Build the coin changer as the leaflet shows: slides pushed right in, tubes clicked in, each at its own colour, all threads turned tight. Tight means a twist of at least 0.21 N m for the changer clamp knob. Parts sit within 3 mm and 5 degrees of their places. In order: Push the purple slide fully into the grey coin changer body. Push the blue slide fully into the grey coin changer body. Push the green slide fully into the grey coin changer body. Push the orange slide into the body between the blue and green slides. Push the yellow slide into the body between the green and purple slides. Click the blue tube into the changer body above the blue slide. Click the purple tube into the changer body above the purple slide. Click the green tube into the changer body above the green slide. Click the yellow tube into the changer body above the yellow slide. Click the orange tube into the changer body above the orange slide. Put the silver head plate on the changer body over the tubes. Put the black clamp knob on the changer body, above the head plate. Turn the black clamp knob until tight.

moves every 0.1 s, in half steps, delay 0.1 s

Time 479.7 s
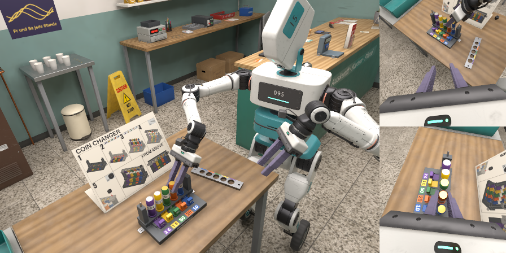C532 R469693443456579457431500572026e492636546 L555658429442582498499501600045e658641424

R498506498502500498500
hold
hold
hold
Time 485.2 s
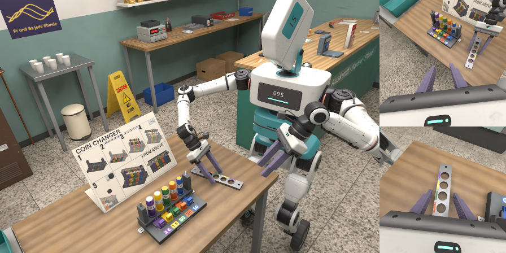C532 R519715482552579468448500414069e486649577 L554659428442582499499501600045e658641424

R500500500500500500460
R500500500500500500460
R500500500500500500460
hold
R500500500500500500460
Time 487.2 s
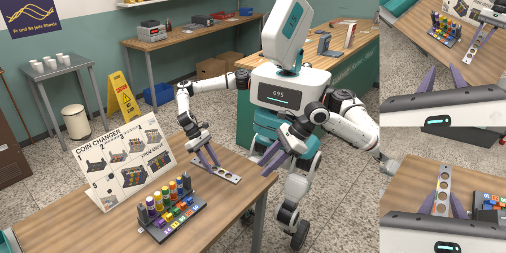C532 R517698477545580459433500426045e485643580 L554659428442582499499501600045e658641424

R470422459500552498500
R461432455500552498500
R452444450500552498500
R441458446498552500500
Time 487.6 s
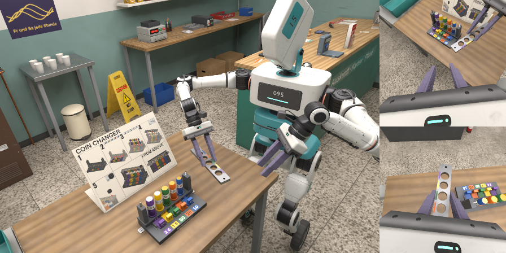C532 R509682468526579445409501458045e485636580 L554659428442582499499501600045e658641424

R434468443498552500500
R428476441500552500500e503474453
R421482438500552500500e506474444
R417486439498552500500e509480439
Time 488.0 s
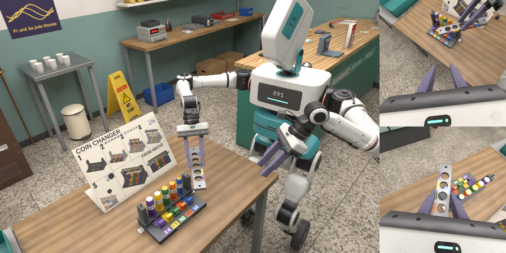C532 R494675455503579439400501497045e485630572 L554659428443582498499501600045e658641424

R415492441498552500500
R418494446498552502500
R424494452500552502500
R430492465500552502500
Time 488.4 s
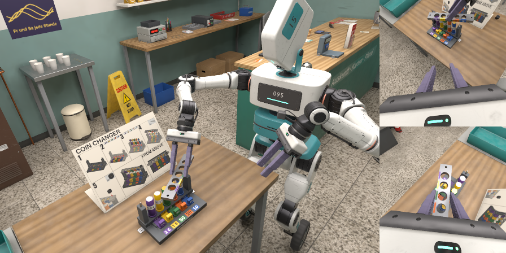C532 R476674442478579443407500536045e488627557 L554659428442582498499501600045e658641424

R439494477500552502500
R453506491500546500500
R467520500502538500500
R481528506502522500500
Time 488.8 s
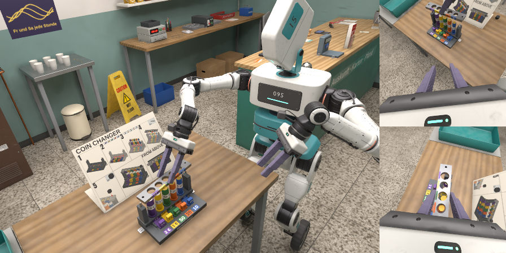C532 R464674437459579455426500567045e494625543 L554659428442582498499501600045e658641424

R494526503500508500500
R500514502
R502504500
hold
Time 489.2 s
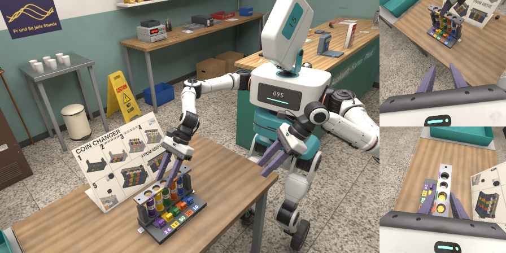C532 R462678437456579458431500572045e495626541 L554659428442582499499501600045e658641424

hold
hold
R500502502
R501504504498500502500
R500508502
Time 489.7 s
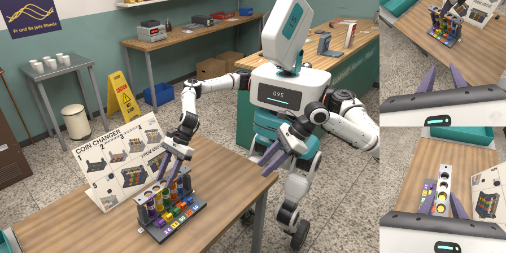C532 R462679437456579458430500572045e495627541 L554659428442582499499501600045e658641424

R500510502500500500500
R500510500
R500508500
R500508500
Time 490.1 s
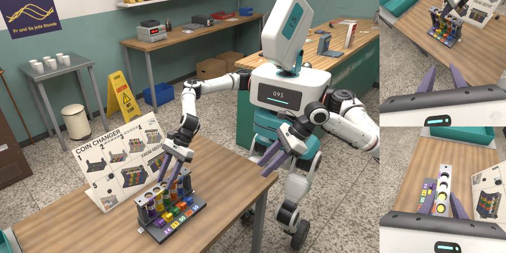C532 R462681438456579458430500572045e495628541 L554659428442582499499501600045e658641424

R502510500
R502510500
R500508500
R500508502
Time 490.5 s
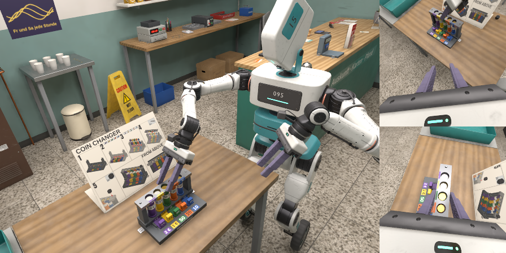C532 R462684437456579458430500572045e495629541 L554659428442582499499501600045e658641424

R500510502
R500510500
R500512500
R500516500
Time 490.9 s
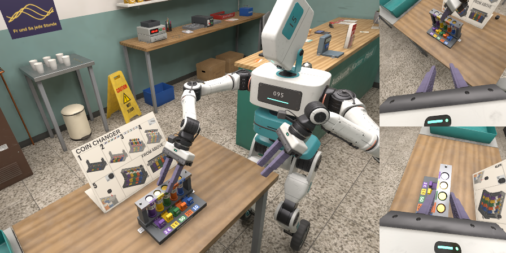C532 R462685438456579458430500572045e495630541 L554659428442582498499501600045e658641424

R500500500
hold
hold
hold
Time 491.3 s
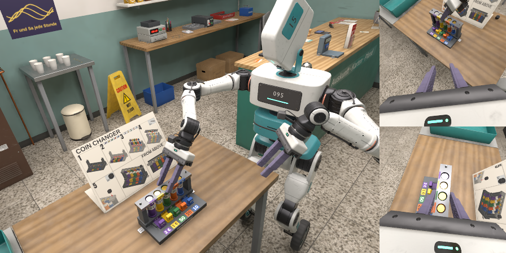C532 R462685438456579458430500572045e495630541 L554659428442582499499501600045e658641424

hold
hold
R500502500500500500513
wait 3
R500498500
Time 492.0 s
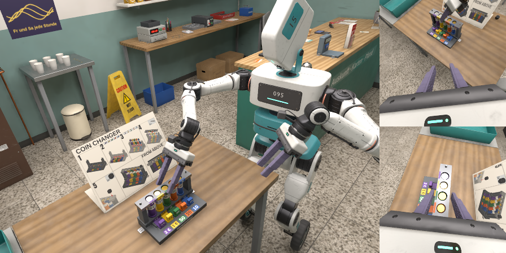C532 R462685438456579458430500572058e495630541 L554659428442582499499501600045e658641424

R500486500
R501474504
R504466522500502500500
R510464543500506500500
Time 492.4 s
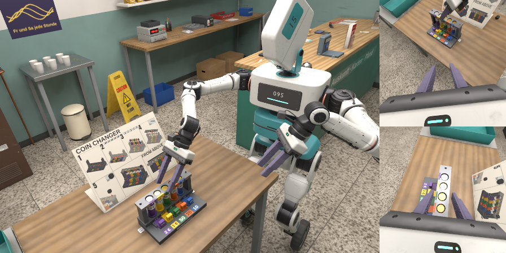C532 R462683438456579458430499572058e494629542 L554659428442582499499501600045e658641424

R515472566502508502500
R519488586502510502500
R519498598502514500500
R518504604502514500497
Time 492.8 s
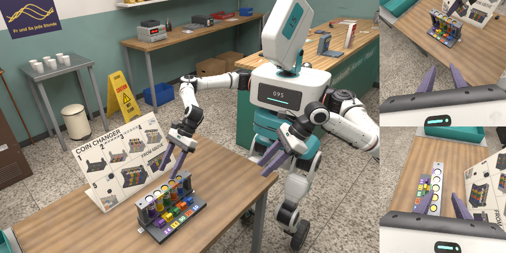C532 R465677452452578460435499576058e490625553 L554659428442582499499501600045e658641424

R518508606502514500500
R516512607502516500500e489498580
R512514608502518500500e494498574
R509516608502518498500
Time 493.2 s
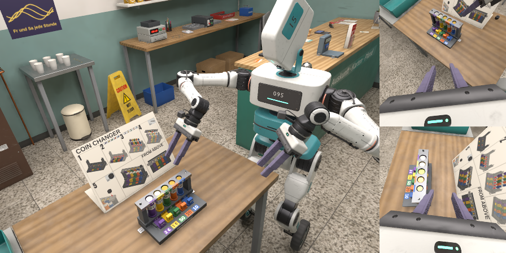C532 R469678475448578466443498582056e486625571 L554659428442582499499501600045e658641424

R507518609502520498500
R505520609502520498500
R503522609501520496500
R500524608501520496500
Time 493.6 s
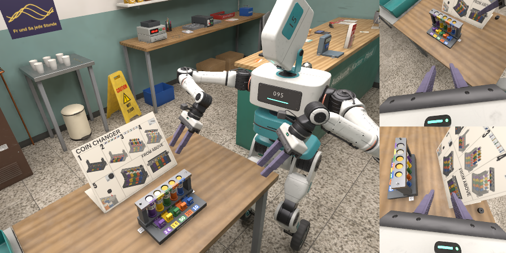C532 R470681499444579473455499589055e486627589 L554659428442582499499501600045e658641424

R496528607502520498500
R492530605502522498500
R485534603502522498500
R478538600502520498500
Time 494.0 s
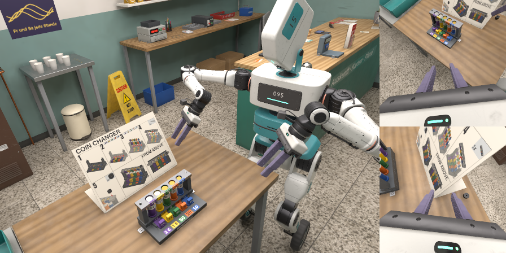C532 R469687522442580482470500595055e490631608 L554659428442582499499501600045e658641424

R468544588500518500500
R460548577500518500500
R456548559502514500500
R459546540502510500500
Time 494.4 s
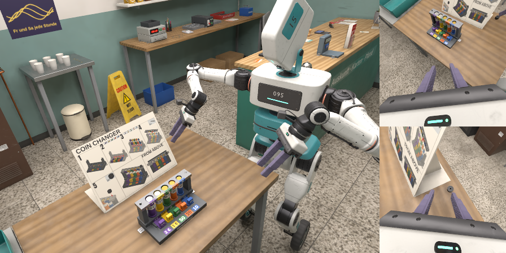C532 R462697542441580490484500599055e499635623 L554659428442582499499501600045e658641424

R469538520
R479528506
R490514500
R498504498
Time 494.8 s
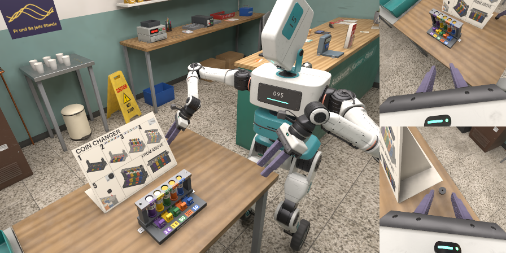C532 R455705548441580493488499599055e500635625 L554659428442582499499501600045e658641424

hold
hold
R492510500498504500500
R483520497498506500500
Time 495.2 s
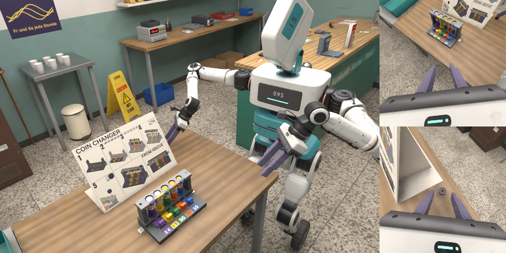C532 R454706548441580494489500599055e500635625 L554659428442582499499501600045e658641424

R479528496500506500500
R475532499500508500500
R477530498500508500500
R482524499500506500500
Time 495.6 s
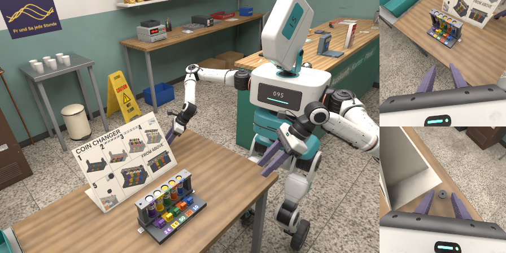C532 R449712547441580497494500600055e497636621 L554659428442582499499501600045e658641424

R490512500
hold
R500500500
R500500500500500500460
R500500500500500500460
R500500500500500500460
hold
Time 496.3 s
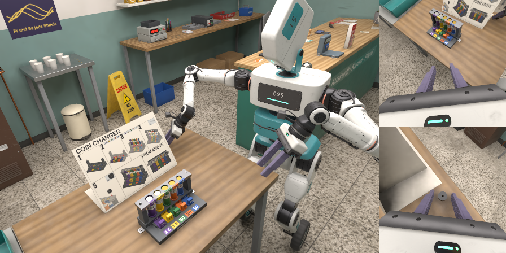C532 R447715547440580498496500600055e496637619 L554659428442582499499501600045e658641424

hold
R500500500500500500466
hold
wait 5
R500488500
